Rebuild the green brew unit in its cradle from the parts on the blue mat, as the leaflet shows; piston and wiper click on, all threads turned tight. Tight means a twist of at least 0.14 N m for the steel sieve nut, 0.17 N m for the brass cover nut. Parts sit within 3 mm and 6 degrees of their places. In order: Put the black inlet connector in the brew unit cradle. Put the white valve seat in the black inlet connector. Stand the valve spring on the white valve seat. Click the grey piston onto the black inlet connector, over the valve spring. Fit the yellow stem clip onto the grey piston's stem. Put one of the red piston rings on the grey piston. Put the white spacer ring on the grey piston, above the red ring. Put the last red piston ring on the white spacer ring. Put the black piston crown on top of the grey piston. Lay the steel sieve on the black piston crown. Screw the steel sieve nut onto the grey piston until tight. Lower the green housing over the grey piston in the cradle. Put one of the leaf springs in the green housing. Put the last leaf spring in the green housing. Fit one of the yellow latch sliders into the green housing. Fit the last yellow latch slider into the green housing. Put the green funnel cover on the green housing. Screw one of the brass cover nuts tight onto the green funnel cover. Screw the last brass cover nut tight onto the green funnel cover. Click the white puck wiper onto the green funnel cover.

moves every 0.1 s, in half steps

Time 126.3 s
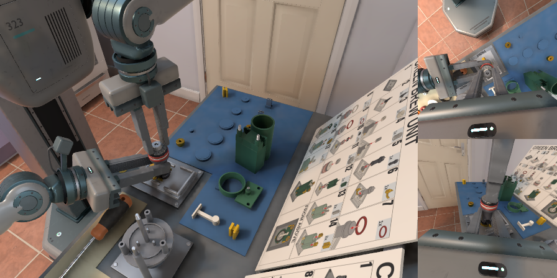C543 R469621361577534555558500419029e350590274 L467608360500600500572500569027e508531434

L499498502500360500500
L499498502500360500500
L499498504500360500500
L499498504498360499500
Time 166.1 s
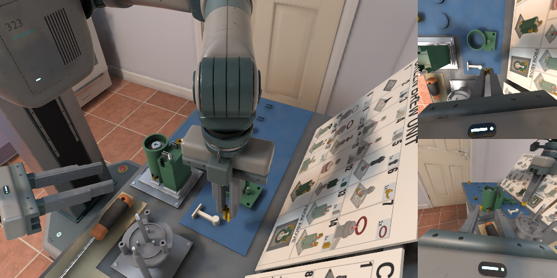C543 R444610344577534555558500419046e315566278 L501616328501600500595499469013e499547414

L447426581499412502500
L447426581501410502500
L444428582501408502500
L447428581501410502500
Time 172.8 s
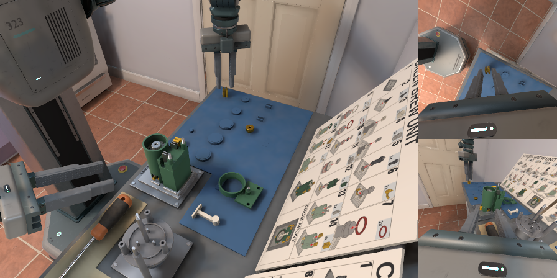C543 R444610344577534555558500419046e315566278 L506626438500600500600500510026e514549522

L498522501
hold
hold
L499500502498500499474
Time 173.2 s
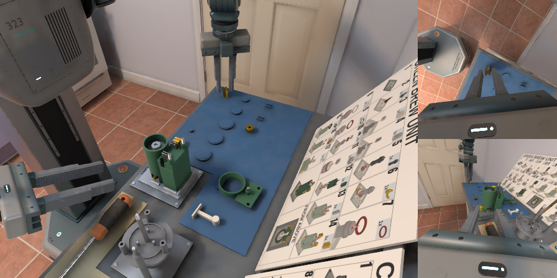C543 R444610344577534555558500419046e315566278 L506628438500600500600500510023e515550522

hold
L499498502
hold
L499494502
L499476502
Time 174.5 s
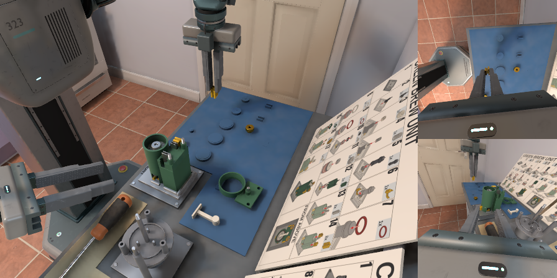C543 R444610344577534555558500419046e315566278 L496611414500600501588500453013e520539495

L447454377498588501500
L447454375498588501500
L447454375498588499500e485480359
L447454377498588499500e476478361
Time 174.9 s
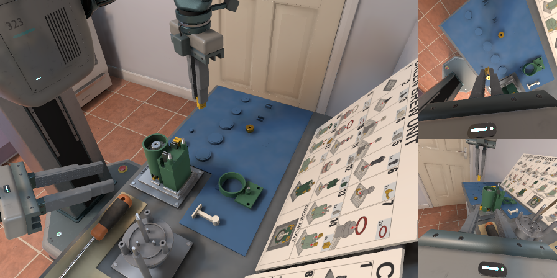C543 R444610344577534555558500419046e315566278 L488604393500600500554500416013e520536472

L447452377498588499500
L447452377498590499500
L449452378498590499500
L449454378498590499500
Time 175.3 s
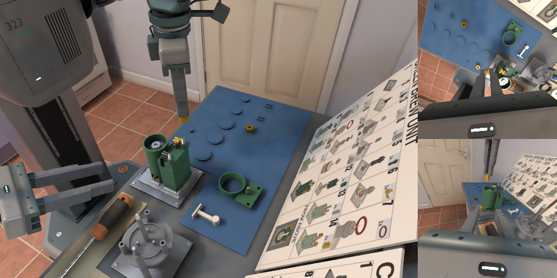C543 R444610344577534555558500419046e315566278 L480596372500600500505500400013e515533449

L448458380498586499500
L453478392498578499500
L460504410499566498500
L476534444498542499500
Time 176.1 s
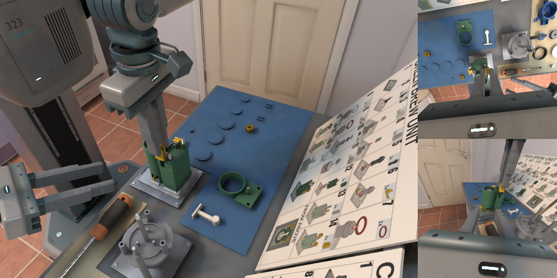C543 R444610344577534555558500419046e315566278 L471599349500600500451500413013e506537427

hold
hold
hold
L499504504
L497510503500502500500
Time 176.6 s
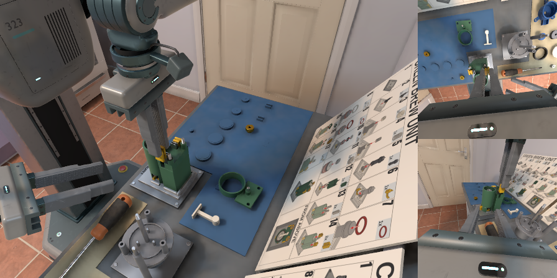C543 R444610344577534555558500419046e315566278 L471599349500600500451500413013e506537427

L497516503
L497516503
hold
L499504504
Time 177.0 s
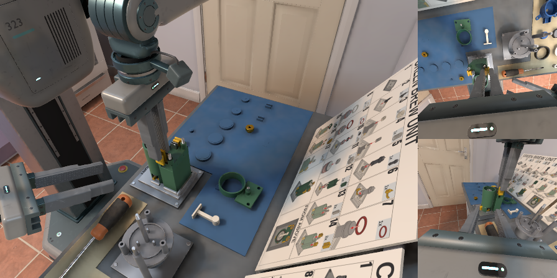C543 R444610344577534555558500419046e315566278 L470602349500600500450500413013e506539426

hold
hold
hold
L499506502
L499514502
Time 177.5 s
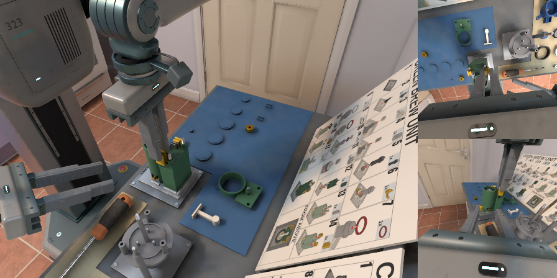C543 R444610344577534555558500419046e315566278 L470602349500600500450500413013e506539426

hold
L499508504500500500510
L499500504500500500507
hold
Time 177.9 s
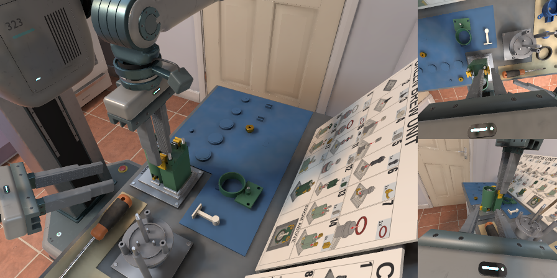C543 R444610344577534555558500419046e315566278 L470604349500600500450500413023e506540426

L499498502
L499494502
L499476502
L503456503
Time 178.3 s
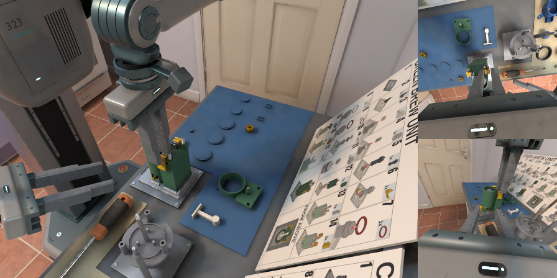C543 R444610344577534555558500419046e315566278 L470604349500600500450500413020e506540426

L527450499498502499500
L557462497498502499540
L589492493500504500540
L607522490500506500540
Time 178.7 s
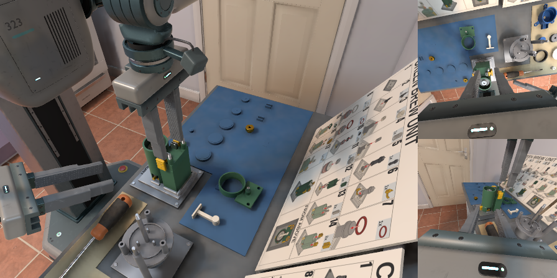C543 R444610344577534555558500419046e315566278 L476597349500600500449500414041e507538428

L615542488500506500515
L619548489498506499500
L617548489499506498500
L615550490499506498500
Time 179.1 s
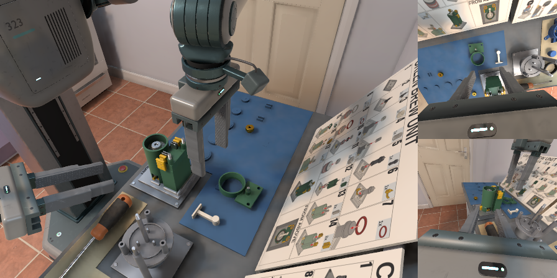C543 R444610344577534555558500419046e315566278 L497605346499600500446499416072e510544431

L604560491501506498500
L587570493
L557570495
L532560498499502498500
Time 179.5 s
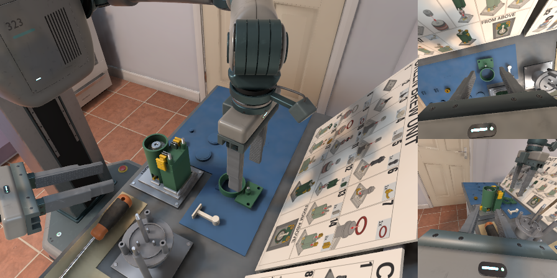C543 R444611344577534555558500419046e315566278 L513615345499600501444500417072e510551430

L512538501
L504518501
hold
L498500501
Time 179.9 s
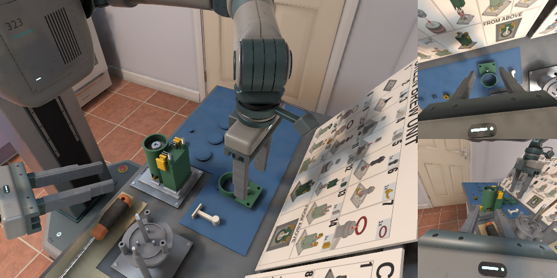C543 R444610344577534555558500419046e315566278 L515621344500600500443500418072e510554430

hold
hold
L499524504
L499548504
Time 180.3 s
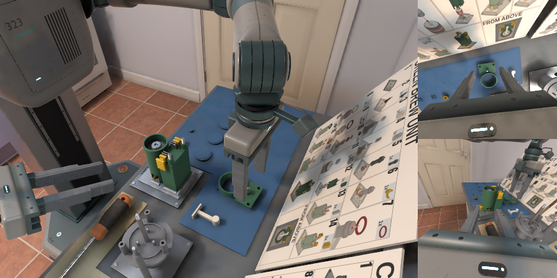C543 R444610344577534555558500419046e315566278 L514621344500600500443500418072e510554430

L499566504
L499560502
L499540502
hold
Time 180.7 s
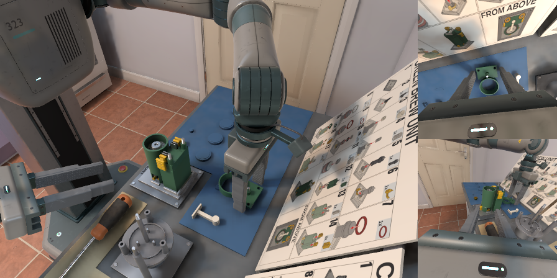C543 R444611344577534555558500419046e315566278 L514632344500600500443500418072e511560430

L499504502
hold
L499500504498500499476
hold
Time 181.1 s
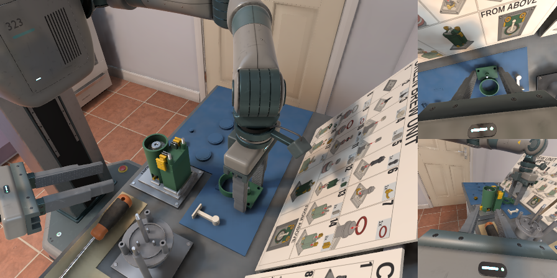C543 R444610344577534555558500419046e315566278 L514632344500600500443500418059e511561430

hold
L499498502500500500500
L499494502
L499474502
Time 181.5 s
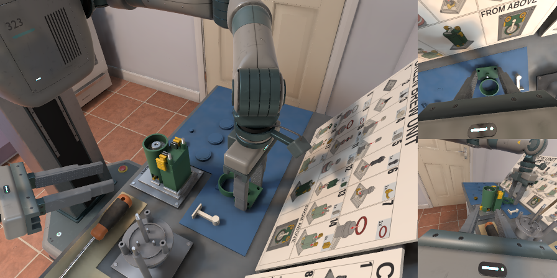C543 R444610344577534555558500419046e315566278 L514632345500600500443500418059e511561430

L499448502
L495414505
L488390507
L470378510500498500500
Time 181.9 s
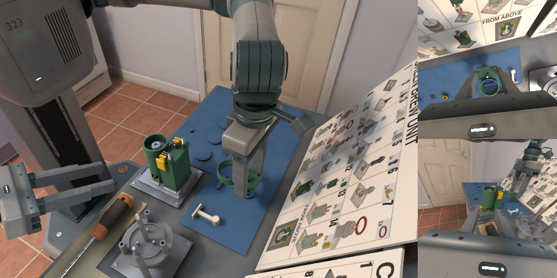C543 R444610344577534555558500419046e315566278 L514621345500600499443500418059e511554431

L452378516e493426502
L425394523502496501500e493432509
L405412530502494501500
L389434534501492502500
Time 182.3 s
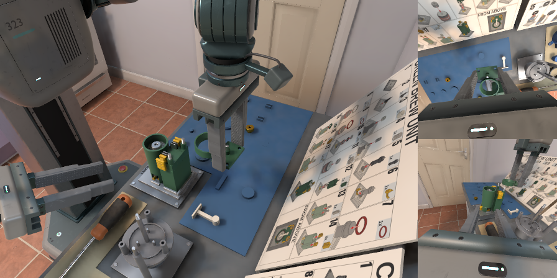C543 R444610344577534555558500419046e315566278 L501602348501600500446500416059e510542432

L380448535499492502500
L376460536499492502500
L380470535501492502500
L405494528501494502500
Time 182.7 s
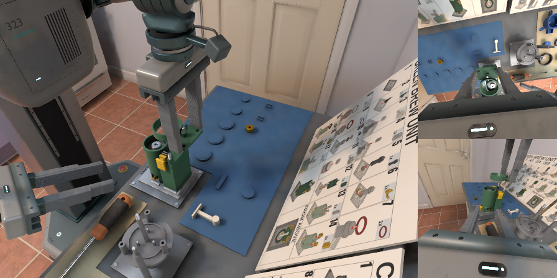C543 R444610344577534555558500419046e315566278 L482595353501600499450500414059e510537434

L436518520
L466524511
hold
hold
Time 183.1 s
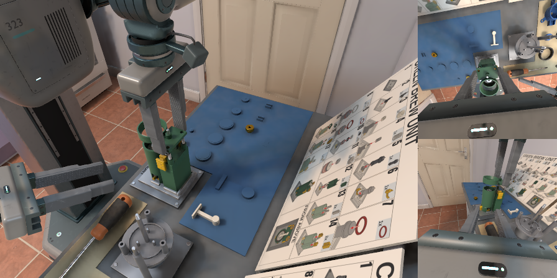C543 R444611344577534555558500419046e315566278 L476598355500600500451500413059e509538433

hold
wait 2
L499506502500498500500
L501514502
L501522502
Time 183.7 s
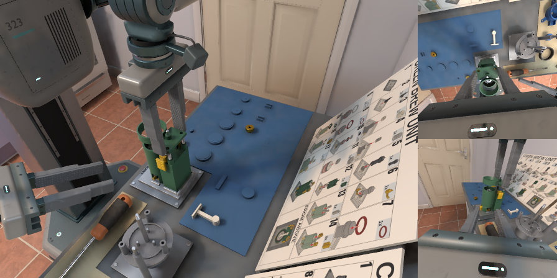C543 R444610344577534555558500419046e315566278 L476599355500600500451500413059e509538432

L501524502
L499524502
L499522504
L497516503
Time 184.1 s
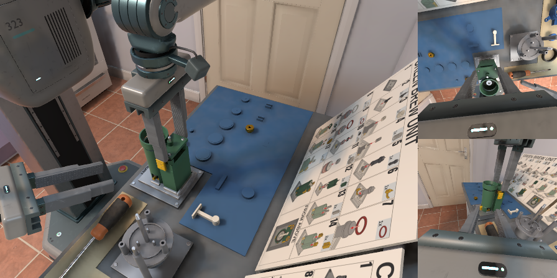C543 R444610344577534555558500419046e315566278 L476603355500600500451500413059e510541432

hold
L499500502
hold
hold
L499500502500498500510
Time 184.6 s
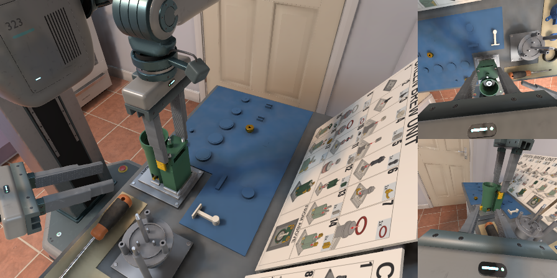C543 R444610344577534555558500419046e315566278 L476604355500600500451500413059e510541433

L499500502500498500509
hold
hold
L499486504
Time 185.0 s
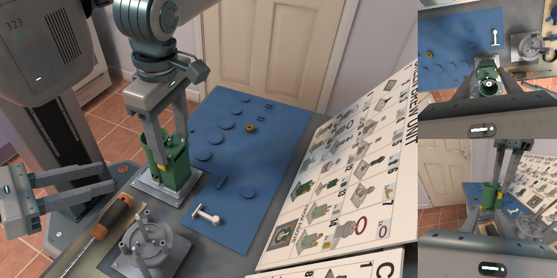C543 R444611344577534555558500419046e315566278 L476605354500600500452500412068e510542432

L499462504
L500440508500490500500e493460504
L499426518500468500500
L498438531500444500465
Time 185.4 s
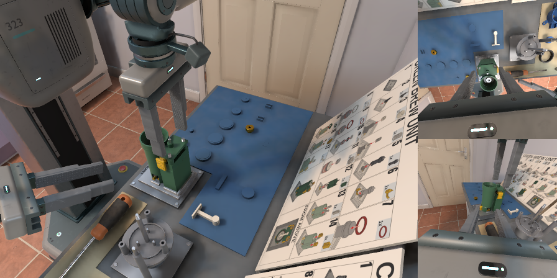C543 R444610344577534555558500419046e315566278 L476597355500600500457500410068e509536433

L497462541500424500500
L497492547500414500500
L499512548500408500500
L497520547500408500500
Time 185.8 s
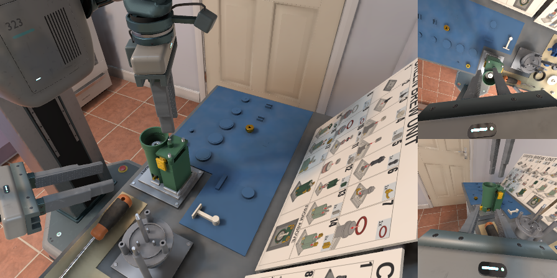C543 R444610344577534555558500419046e315566278 L475594362500600500502500400033e511531439

L497522547500408500500e512486539
L497524549500408500500e510484538
L497524549499406502500
L497526549499406502500
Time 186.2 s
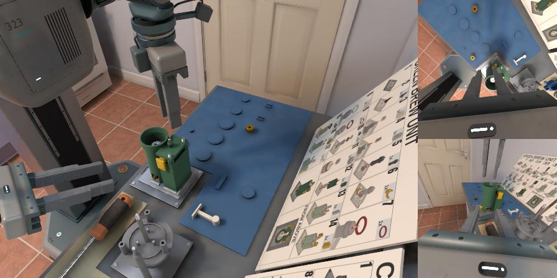C543 R444610344577534555558500419046e315566278 L475598369501600500553500415033e512529446

L499528549499406502500
L499532549500408500500
L499536548500408500500
L497544547500408500500e509498529
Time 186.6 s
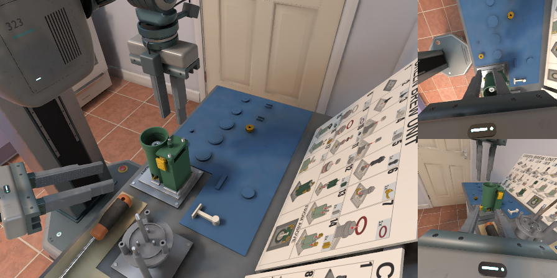C543 R444610344577534555558500419046e315566278 L475603377500600500589500454033e514528452

L497556547500406500500e510504530
L498570545500412500500e511514522
L497586541500424500500
L498588531500444500500
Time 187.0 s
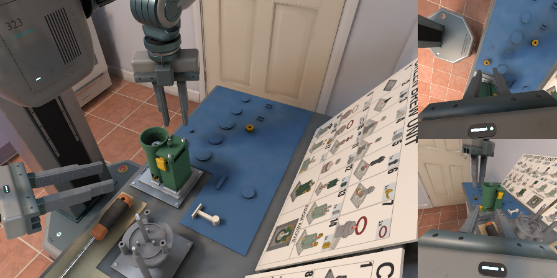C543 R444610344577534555558500419046e315566278 L475612383500600500600500498033e516529456

L499576520500466500500
L499552510
L498528506500494500500
hold
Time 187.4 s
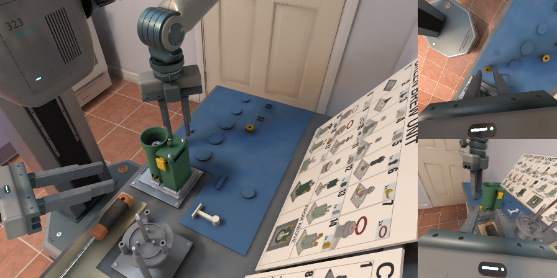C543 R444610344577534555558500419046e315566278 L475625386500600500598500518033e517535456

hold
hold
L499512502
L499526502
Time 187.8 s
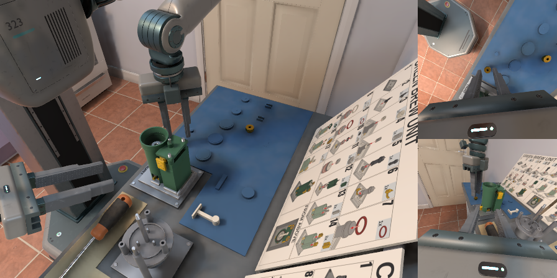C543 R444610344577534555558500419046e315566278 L474626386500600500598500518033e518536456

L499536502
L499532502
L501520504
L501510504
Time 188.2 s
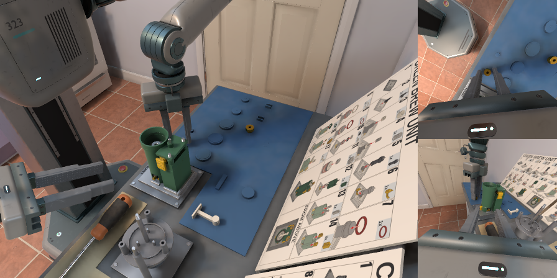C543 R444610344577534555558500419046e315566278 L475631386500600500598500518033e518540455

hold
L499500502498500499481
hold
hold
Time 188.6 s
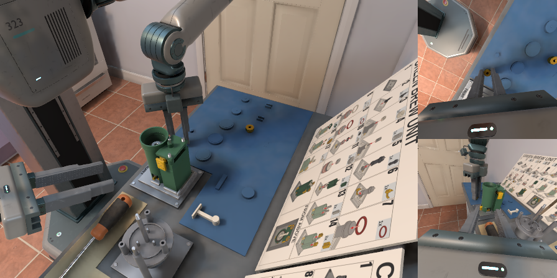C543 R444610344577534555558500419046e315566278 L475632386501600500598500518020e518540455

hold
L499494504
L499474504500500500490
L499448504e493462509
L499414502
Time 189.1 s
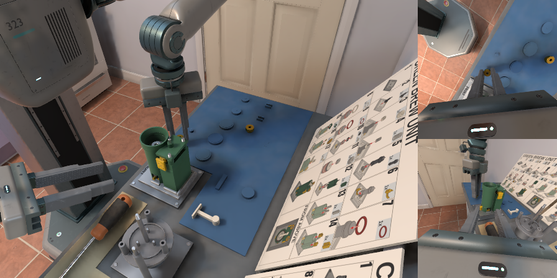C543 R444610344577534555558500419046e315566278 L475627387501600500598500518020e518538456

L498388499500496500500
L498374491500482500500
L499372481501462502500
L499390466501438502500e469426485
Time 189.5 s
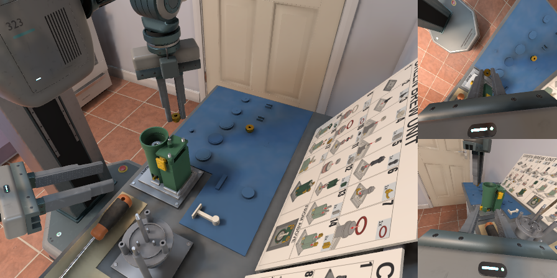C543 R444610344577534555558500419046e315566278 L475607384500600500595500531020e515526458

L500410454500420500500e464430471
L498436448500410500500e463440461
L498454446500406500500
L498468446500404500500
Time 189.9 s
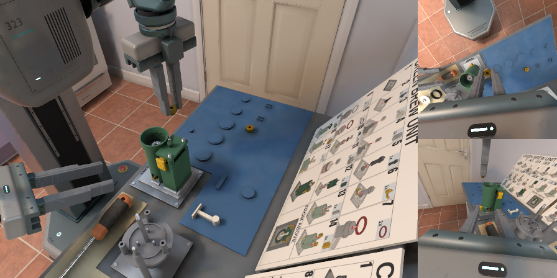C543 R444610344577534555558500419046e315566278 L475596375500600500568500573020e509515453

L501476444498404499500
L501482444498404499500
L500486446498404499500
L498488446498404499500
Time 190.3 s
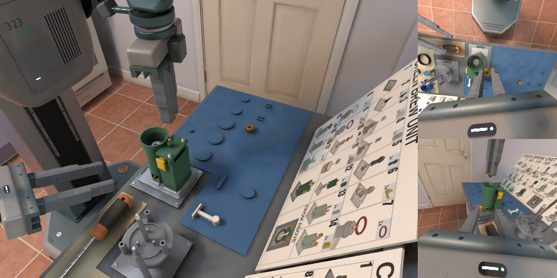C543 R444610344577534555558500419046e315566278 L475594366500600500519500598020e504510446

L498488446498404499500
L498488446501404498500
L498490446500404500500e452472447
L500490446500404500500
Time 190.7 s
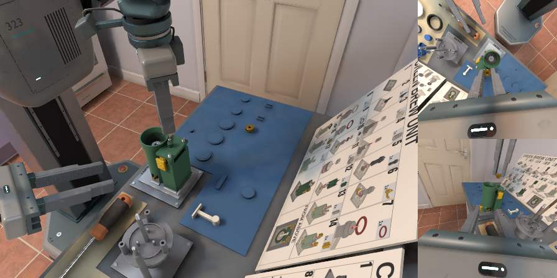C543 R444610344577534555558500419046e315566278 L475592358500600500470500596020e497505437

L500496446498408499500
L502510457498422499500
L501526467498440499500
L500526484498464499500
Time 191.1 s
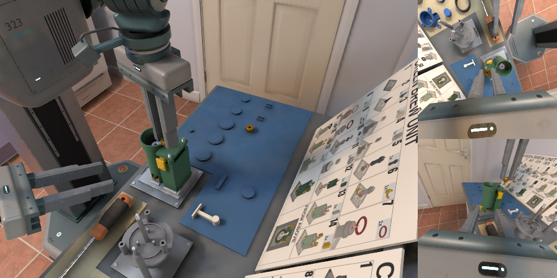C543 R444610344577534555558500419046e315566278 L475594349500600500428500569020e491502430

hold
L498502499
hold
hold
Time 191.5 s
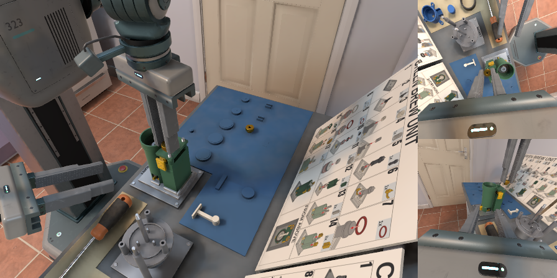C543 R444610344577534555558500419046e315566278 L475595348500600499425500566020e490503429

hold
L499506502
L499514502
L499518502
L499518502
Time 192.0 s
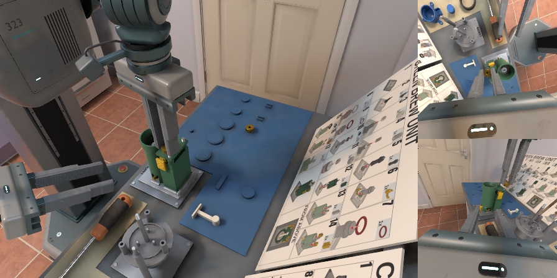C543 R444610344577534555558500419046e315566278 L475597348500600499425500566020e490504428

L499512504
hold
hold
L499498502500500500500
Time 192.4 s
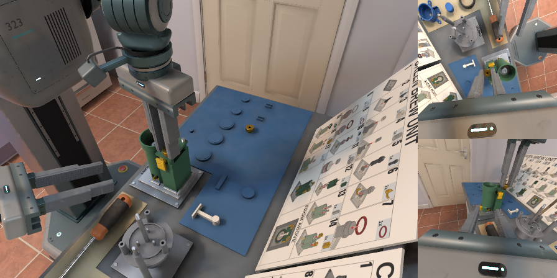C543 R444610344577534555558500419046e315566278 L475599348500600499425500566020e491504428

hold
hold
hold
L499498504500508500500
